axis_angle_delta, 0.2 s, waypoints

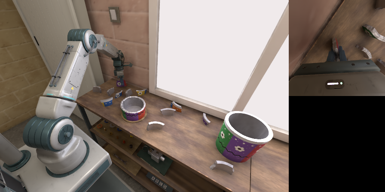R 627 257 46, 1 -4 -100, -66 -75 2, 13. Camera 35 -432 579, 63 50 -60, 61 -80 -2

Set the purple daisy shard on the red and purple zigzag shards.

position: -1.1 -3.2 2.9; rotation: 0.92 0.39 0.01 0.5; gripper: 0.0
